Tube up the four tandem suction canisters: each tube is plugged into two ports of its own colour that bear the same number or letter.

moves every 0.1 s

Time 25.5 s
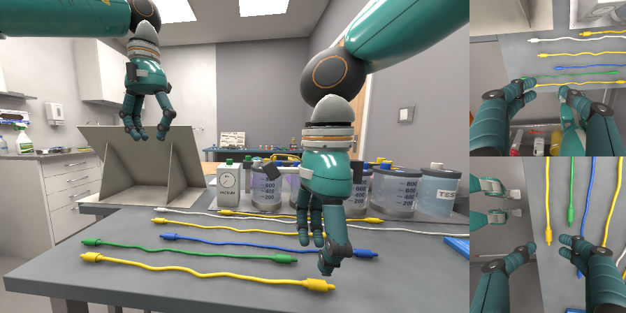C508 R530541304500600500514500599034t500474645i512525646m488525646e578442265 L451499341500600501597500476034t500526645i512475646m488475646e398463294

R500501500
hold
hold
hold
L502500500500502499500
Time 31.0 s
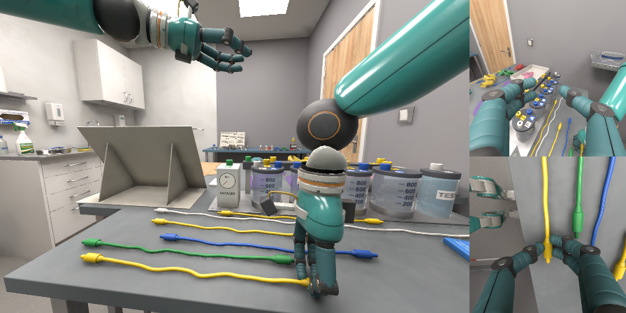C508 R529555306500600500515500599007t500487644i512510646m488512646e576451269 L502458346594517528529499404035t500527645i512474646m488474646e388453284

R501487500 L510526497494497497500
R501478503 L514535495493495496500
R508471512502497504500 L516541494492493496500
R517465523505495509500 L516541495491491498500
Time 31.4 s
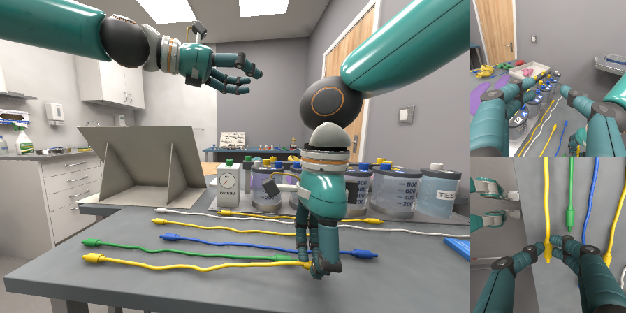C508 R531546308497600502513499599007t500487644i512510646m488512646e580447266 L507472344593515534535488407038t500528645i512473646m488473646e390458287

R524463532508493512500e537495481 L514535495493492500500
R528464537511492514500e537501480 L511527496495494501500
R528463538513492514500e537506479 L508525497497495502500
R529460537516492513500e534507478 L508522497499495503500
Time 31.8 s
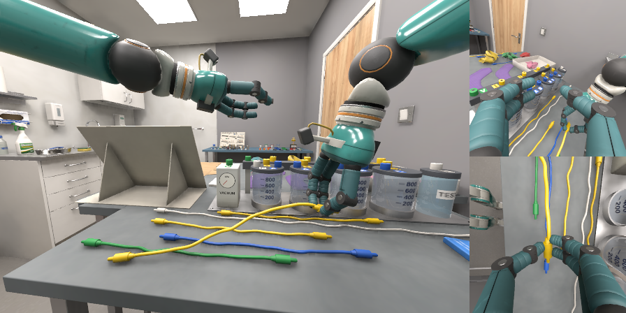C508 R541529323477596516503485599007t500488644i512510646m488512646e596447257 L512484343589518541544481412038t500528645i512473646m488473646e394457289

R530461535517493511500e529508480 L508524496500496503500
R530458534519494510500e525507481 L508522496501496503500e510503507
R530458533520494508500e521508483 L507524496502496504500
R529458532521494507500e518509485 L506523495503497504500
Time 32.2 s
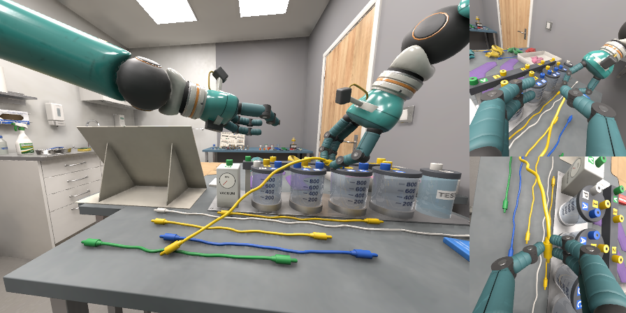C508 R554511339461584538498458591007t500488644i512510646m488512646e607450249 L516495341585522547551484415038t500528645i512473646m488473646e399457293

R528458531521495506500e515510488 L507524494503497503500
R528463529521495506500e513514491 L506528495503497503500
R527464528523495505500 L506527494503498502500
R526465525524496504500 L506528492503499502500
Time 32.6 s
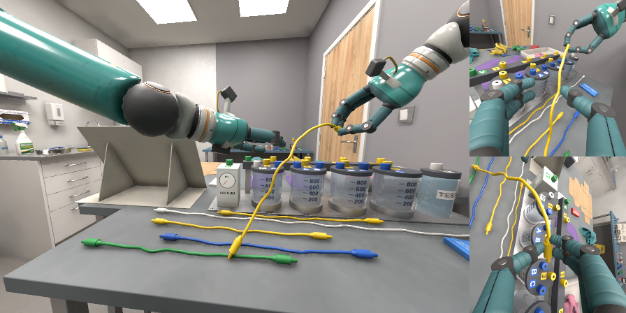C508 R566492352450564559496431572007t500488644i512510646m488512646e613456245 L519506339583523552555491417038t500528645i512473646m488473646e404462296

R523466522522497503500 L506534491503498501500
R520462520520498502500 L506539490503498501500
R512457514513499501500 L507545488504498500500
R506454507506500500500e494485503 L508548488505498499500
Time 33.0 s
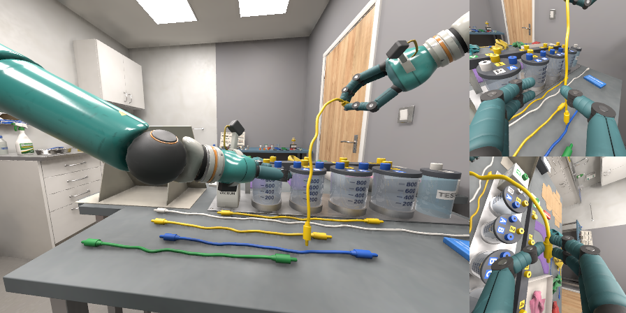C508 R575475361446544572497414550007t500488644i512510646m488512646e614460245 L521523335581521555557496418038t500528645i512473646m488473646e409475299

R501458502503500500500e493480502 L507543488504498499500
R500467500 L506534490504499499500
R500477500 L504522494
R500488500 L502514496501500499500
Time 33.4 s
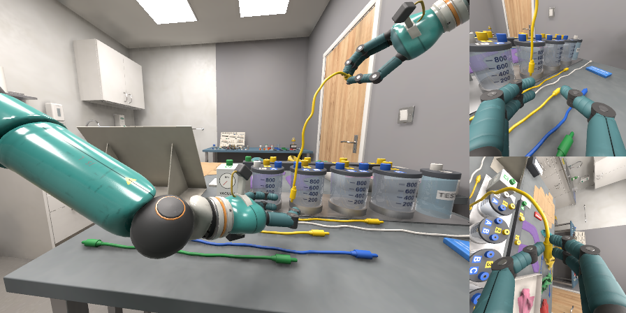C508 R576460361446542573496412548007t500488644i512510646m488512646e612454246 L524538331580517557558500419038t500528645i512473646m488473646e413490300

R500495500 L501506499
R500498500
L500500500
hold
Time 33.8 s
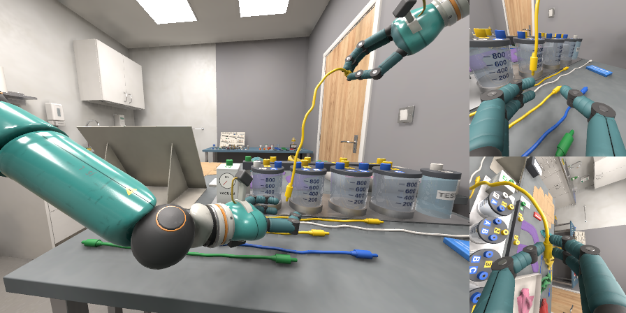C508 R576459361446542573497412548007t500488644i512510646m488512646e611453246 L524540330580516558558499419038t500528645i512473646m488473646e414492299

hold
hold
hold
hold
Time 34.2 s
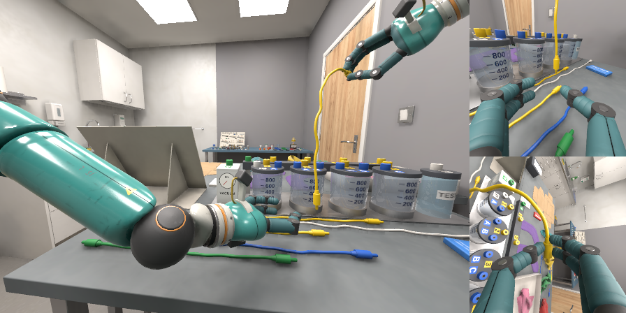C508 R576459361446542573497412548007t500488644i512510646m488512646e611453246 L524540330580516558558499419038t500528645i512473646m488473646e414492299

hold
hold
hold
hold
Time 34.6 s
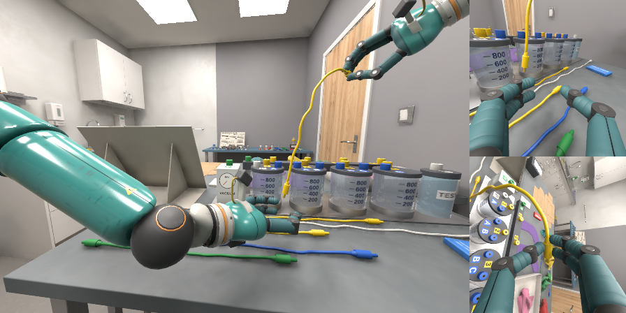C508 R575459361446542573497412548007t500488644i512510646m488512646e611453246 L524540330580516558558499419038t500528645i512473646m488473646e414492299

hold
hold
hold
hold
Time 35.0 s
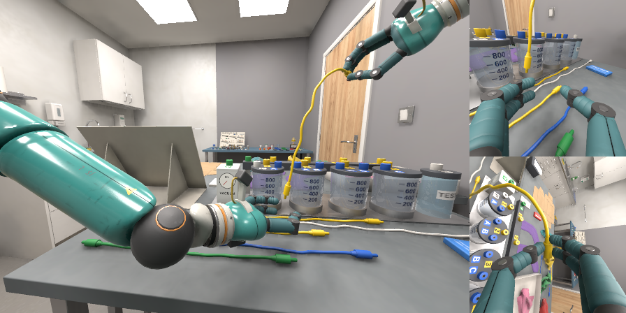C508 R575459361446542573497412548007t500488644i512510646m488512646e611453246 L524540330580516558558499419038t500528645i512473646m488473646e414492299

hold
hold
hold
hold
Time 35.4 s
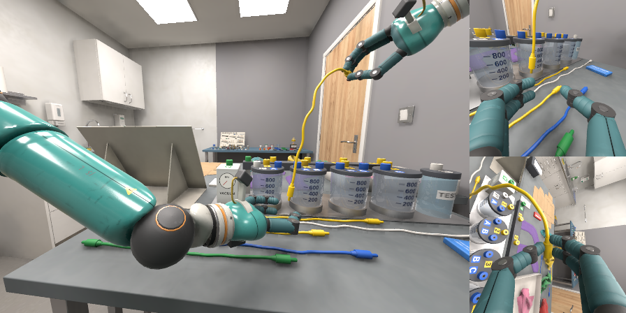C508 R576459361446542573497412548007t500488644i512510646m488512646e611453246 L524540330580516558558499419038t500528645i512473646m488473646e414492299

hold
hold
hold
hold
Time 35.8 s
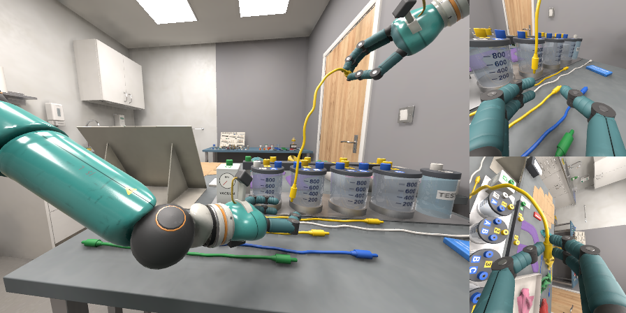C508 R576459361446542573497412548007t500488644i512510646m488512646e611453246 L524540330580516558558499419038t500528645i512473646m488473646e414492299

hold
hold
hold
hold
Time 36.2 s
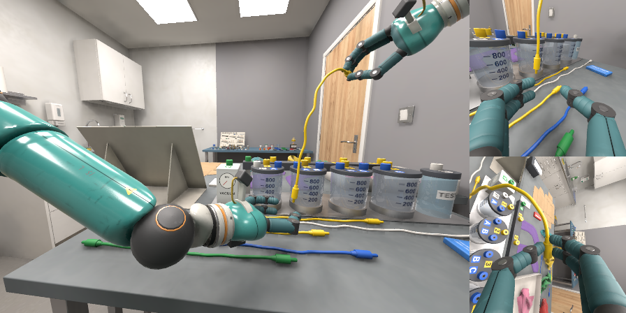C508 R576459361446542573497412548007t500488644i512510646m488512646e611453246 L524540330580516558558499419038t500528645i512473646m488473646e414492299

hold
hold
hold
hold
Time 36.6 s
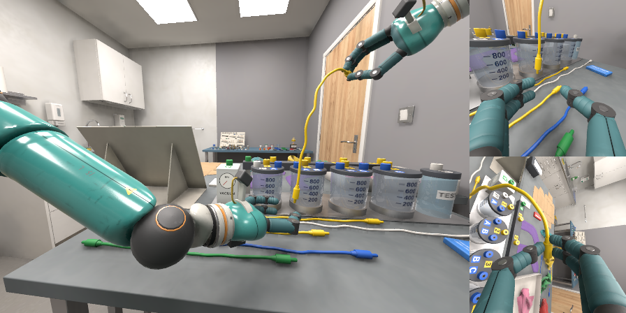C508 R576459361446542573497412548007t500488644i512510646m488512646e611453246 L524540330580516558558499419038t500528645i512473646m488473646e414492299

hold
L500500501
L502498504501500501500
L504495508501500502500
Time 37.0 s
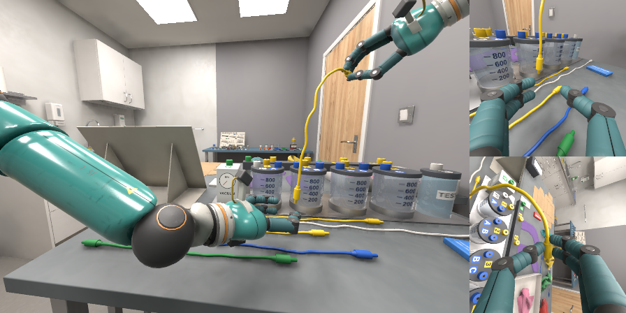C508 R575459361446542573497412548007t500488644i512510646m488512646e611453246 L525539331580516558558500419038t500528645i512473646m488473646e414492299

L507492515502500503500
L510489521502500504500
L513489523502500504500
L514491522502500504500t500498500i500502500m500502500
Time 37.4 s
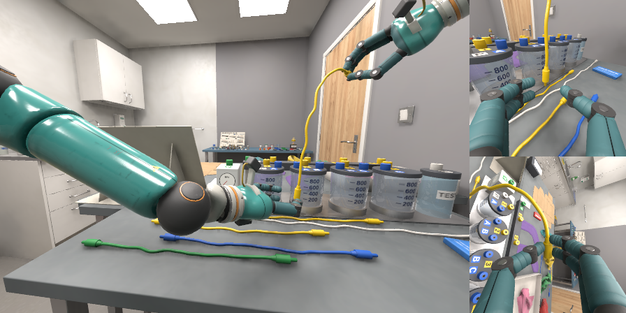C508 R575459361446542573497412548007t500488644i512510646m488512646e611453246 L529535339579519558558505419038t500528645i512473646m488473646e419486302

L515496518t500494499i500504500m500504500
L514499514t500497500i500502500m500502500
L512502510t500497500i500502500m500502500
L509502507t500488497i500510498m500510498
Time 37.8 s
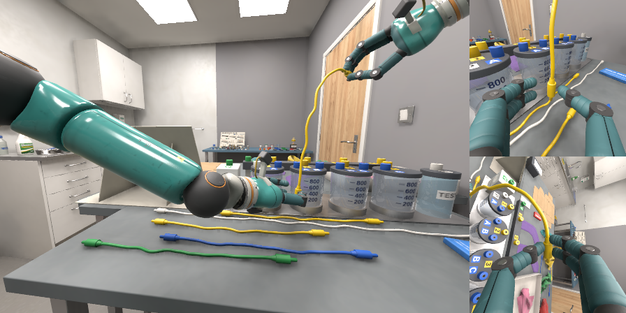C508 R576459361446542573497412548007t500488644i512510646m488512646e611453246 L535534346579520558558507419032t500524645i512475646m488475646e425486303

Lt500497500i500502500m500502500
Lt500488496i500510498m500510498
Lt500506502i500497501m500497501
L500500500
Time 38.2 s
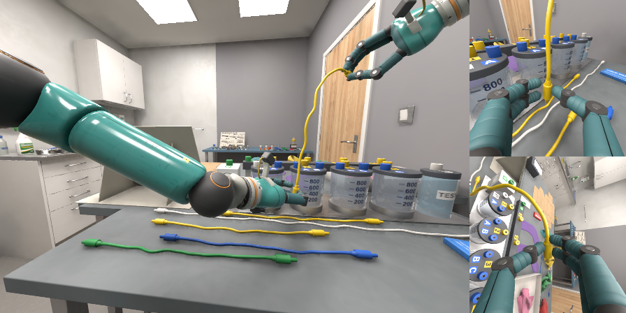C508 R575459361446542573497412548007t500488644i512510646m488512646e611453246 L536535347579520558558507419016t500515643i512482645m488482645e426486303

hold
hold
hold
hold
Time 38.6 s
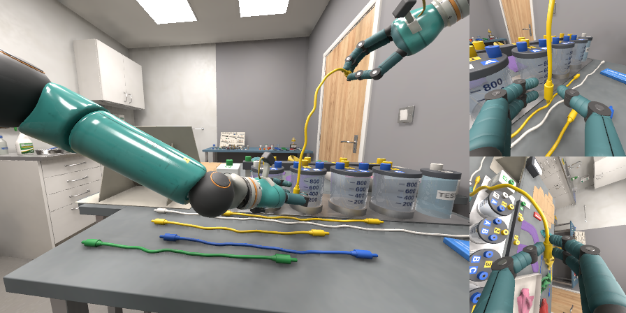C508 R576459361446542573497412548007t500488644i512510646m488512646e611453246 L536535347579520558558507419028t500523646i512478646m488478646e426486303

hold
hold
hold
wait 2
L501500500499500500500t500499500i500501501m500501501
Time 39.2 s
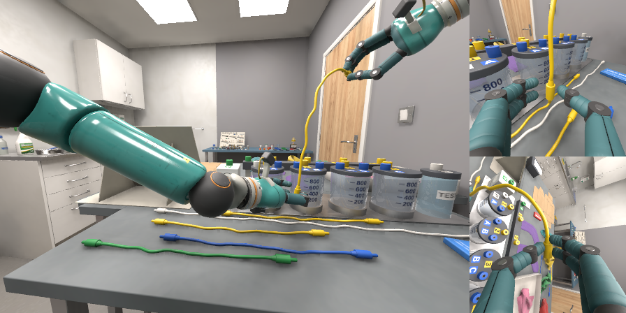C508 R576459361446542573497412548007t500488644i512510646m488512646e611453246 L536535347579520558558507419028t500523646i512478646m488478646e426486303

L502500500t500493498i500504499m500504499
L502500500499500500500t500496500i500503500m500503500
Lt500496500i500505500m500505500
Lt500497501
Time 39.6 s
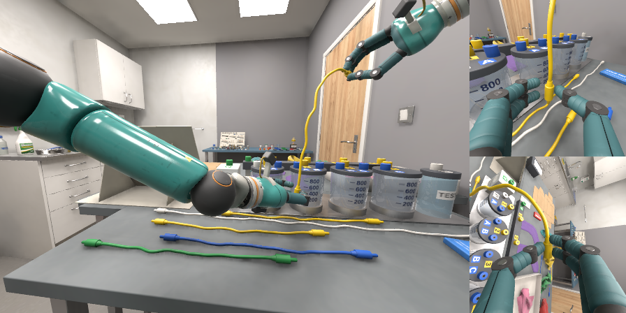C508 R576459361446542573497412548007t500488644i512510646m488512646e611453246 L536535347579520558558506419021t500519645i512481646m488481646e427486303

Lt500496500i500504500m500504500
Lt500495500i500505500m500505500
Lt500495500i500505500m500505500
Lt500495500i500505500m500505500
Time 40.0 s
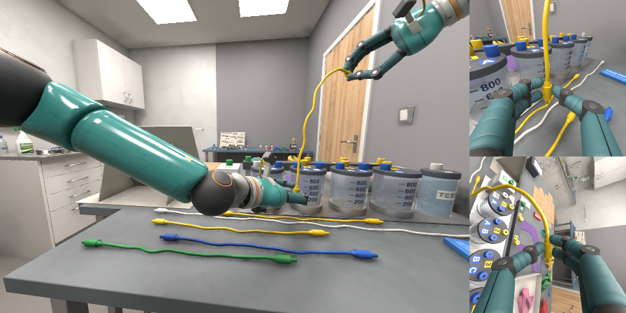C508 R576459361446542573497412548007t500488644i512510646m488512646e611453246 L536535347579520558558506419012t500514646i512486647m488485647e427486303

Lt500497499i500502499m500503499
Lt500486493i500510495m500511495
Lt500476486i500518491m500518491
Lt500472483i500521489m500522489
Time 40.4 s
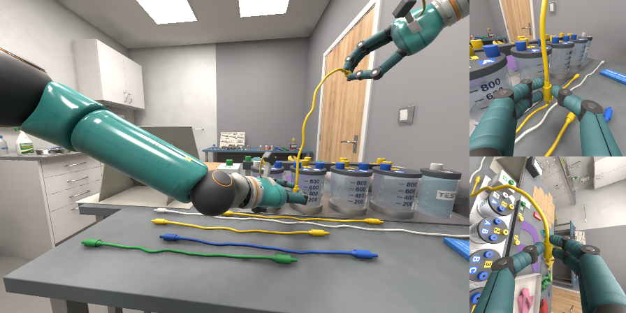C508 R575459361446542573497412548007t500488644i512510646m488512646e611453246 L536535347579520558558506419008t500512645i512487646m488487646e427486303

Li500522490
hold
hold
R499500499501499498500 L499499500t500474485
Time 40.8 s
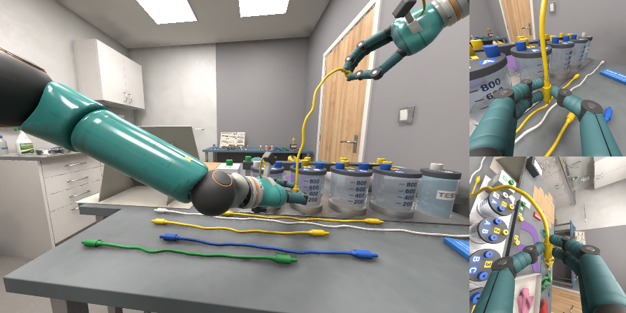C508 R575459361446542573497412548007t500488644i512510646m488512646e611453246 L536535347579520558558506419007t500511644i512488646m488487646e427486303

R498501499503497494500 L499497501
R495501498506495489500 L498494502500499500500
R492501496508492484500 L496492502500499499500
R491501494511490479500 L495490502
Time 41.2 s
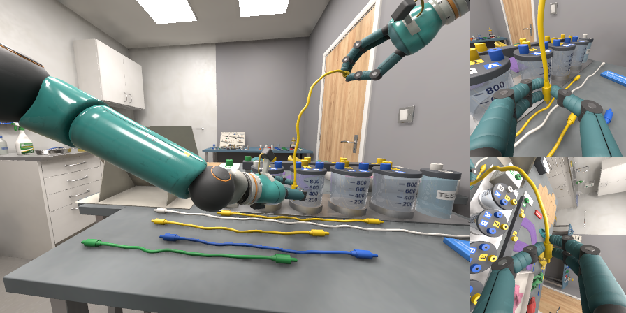C508 R573459360448544573479411540007t500488644i512510646m488512646e612453245 L535532347578520559559506419007t500512644i512488646m488487646e426484303

R490502494513488476500 L494489503
R490502494514486474500 L494487504500500499500
R490502494513486474500e500494497 L495487504
R489503494513486474500e500493497 L495488503500499499500
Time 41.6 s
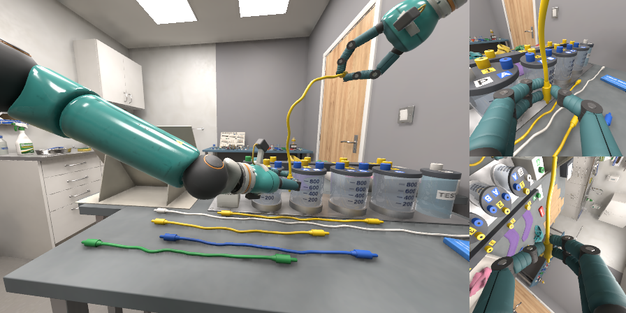C508 R569460357451549572441421514007t500488644i512510646m488512646e612451244 L533527349578519559559505420007t500512644i512488646m488487646e423481303

R489502493513485474500 L494487503500499499500
R489502493513485474500 L494487504500500499500
R489502494514485475500 L494487504500500499500
R489503494513485475500 L494488503
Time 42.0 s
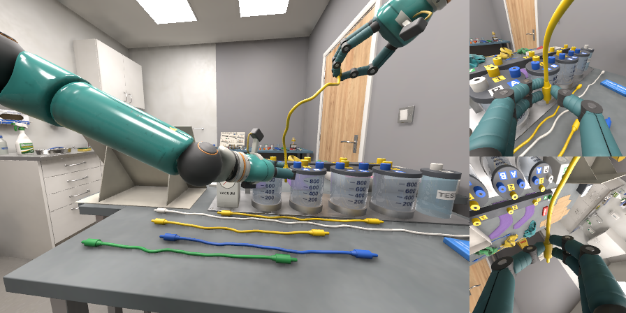C508 R564461355455553572415450484007t500488644i512510646m488512646e613450243 L530522350578518559560504420007t500512644i512488646m488487646e420477303

R489503494513485474500 L494488503500499499500
R489501494513484474500e499494498 L495488503
R489503494512484475500 L494487504500500499500
R489502494512484475500 L494487504500500498500
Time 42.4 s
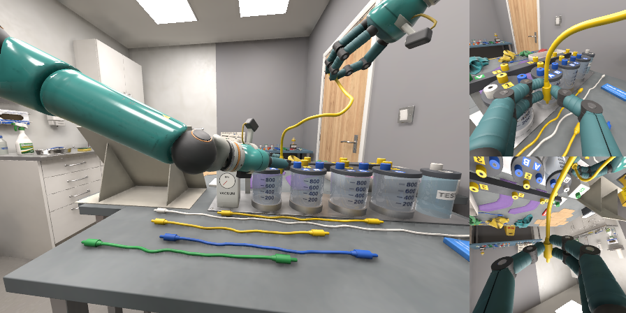C508 R560463352459555573410491457007t500488644i512510646m488512646e612448242 L528516352578517560560504420007t500512644i512488646m488487646e417474302

R489502494513484475500 L494489504
R490502494513485475500 L493488506500499499500
R491502495513485475500 L493486509500498499500
R491502496512486475500 L492487511500497499500
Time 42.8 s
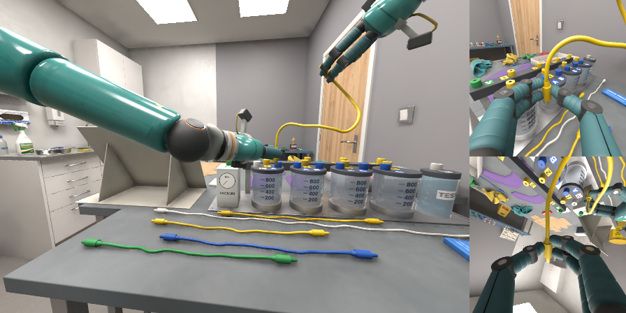C508 R555464350464556575428534440007t500488644i512510646m488512646e612448242 L525511354578515561562502421007t500512644i512488646m488487646e414471301

R492502497512486474500e498493499 L491487514501497499500
R492501497513487474500e498492498 L491488517501497499500
R493501498513487474500e499495498 L490488519502497499500
R494501498513488474500e499496499 L490486521502496499500
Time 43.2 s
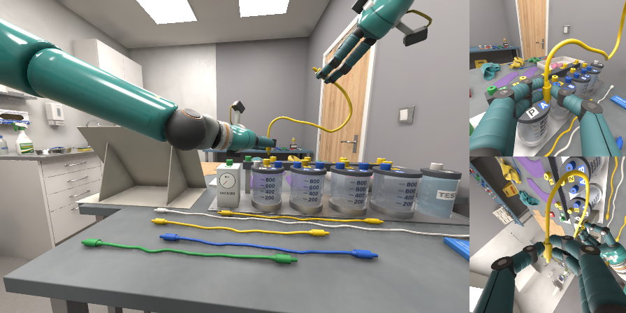C508 R552464348470554579461569439007t500488644i512510646m488512646e612445241 L521505361575513565565503424007t500512644i512488646m488487646e412468300

R494502499513488474500e499496499 L489488523502495499500
R492502499513489474500 L489487523502496499500
R490501499512489474500 L489486521502496499500
R488502499511489473500 L490489519501496499500
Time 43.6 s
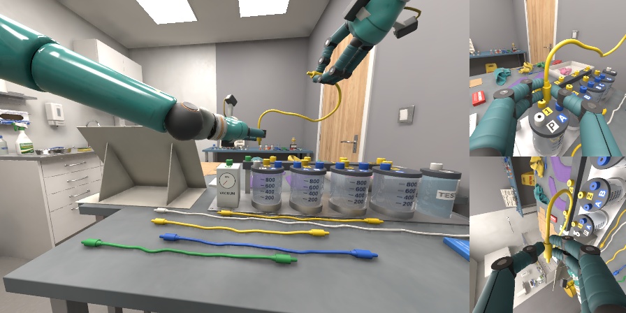C508 R549465348477549584503587451007t500488644i512510646m488512646e611443242 L516499371571510570570504429007t500512644i512488646m488487646e412467300

R486502499511490473500 L491489518501497500500
R483503499510492473500 L491490516501498500500
R480503499510492473500 L491491514501498499500
R477503498510493473500 L492491513501498499500
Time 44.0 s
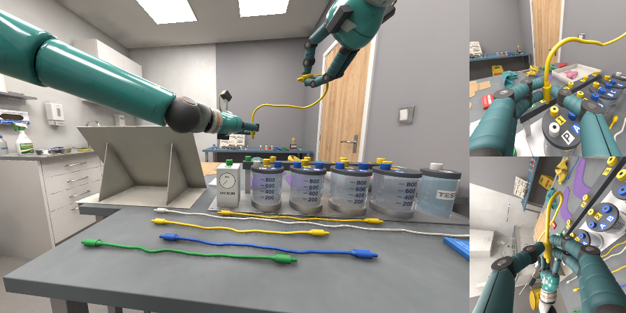C508 R542466348484543589546583468006t500488644i512510646m488512646e606441245 L512495379568509573573504431007t500512644i512488646m488487646e411466300

R475503498511494473500 L493491511
R474504498512494473500 L493491510501499500500
R473505499512494473500 L492491510
R473504499513494475500 L492491511501499500500
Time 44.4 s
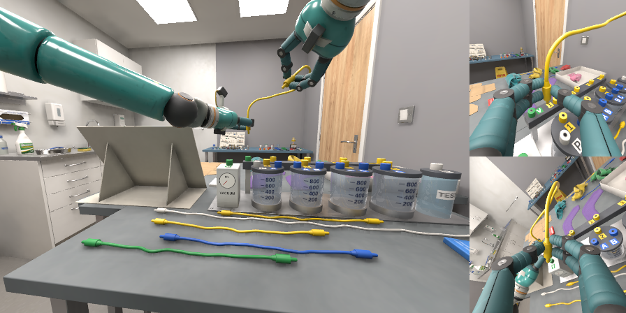C508 R531467347492532594578561487006t500488644i512510646m488512646e598439252 L508491383567508574574505433007t500512644i512488646m488487646e411465299

R472504498514494476500 L493491511
R473505498516495477500 L493491511500499500500
R472505498517495478500 L493490511500499500500
R472505499517496480500 L492490511501498500500
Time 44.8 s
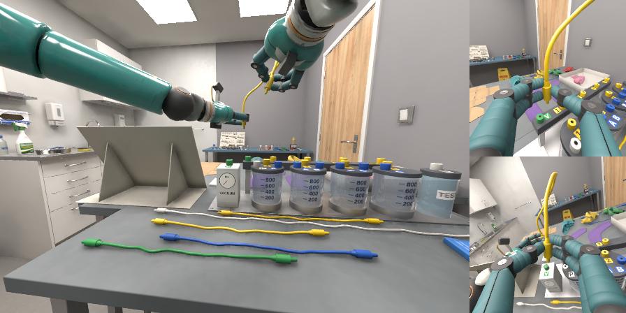C508 R519469347492512599595530504006t500488644i512510646m488512646e589440259 L505487388566507575575506434007t500512644i512488646m488487646e411464299

R473505499517497482500 L492491510
R477504499515497485500 L493492509
R481503499513498489500 L495494508
R487502500509499493500 L497496505501499499500
